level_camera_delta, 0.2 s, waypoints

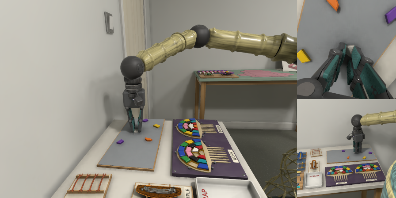R -62 308 660, 0 100 1, -100 0 1, 14. Camera 338, -1 29 96, 100 4 0

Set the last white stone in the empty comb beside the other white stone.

R500499500500500500497
